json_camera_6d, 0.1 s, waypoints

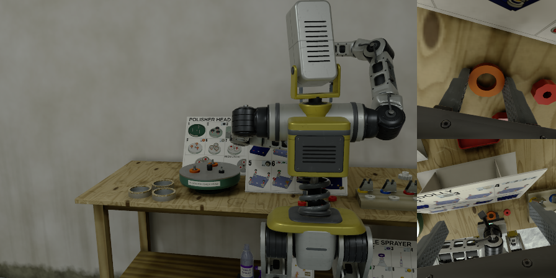R 455 -167 1708, 3 98 22, 99 1 -17, 110. L 415 233 1610, 3 98 21, 98 1 -18, 45. Base. Camera 594, -3 -98 -21
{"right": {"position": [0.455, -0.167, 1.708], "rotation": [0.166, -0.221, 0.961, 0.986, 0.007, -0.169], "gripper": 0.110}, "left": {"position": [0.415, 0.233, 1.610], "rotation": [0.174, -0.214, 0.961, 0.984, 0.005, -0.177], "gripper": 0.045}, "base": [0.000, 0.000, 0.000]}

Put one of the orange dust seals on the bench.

{"right": {"position": [0.455, -0.167, 1.708], "rotation": [0.167, -0.214, 0.963, 0.986, 0.006, -0.169], "gripper": 0.110}, "left": {"position": [0.415, 0.233, 1.610], "rotation": [0.166, -0.212, 0.963, 0.986, 0.007, -0.168], "gripper": 0.060}, "base": [0.000, 0.000, 0.000]}
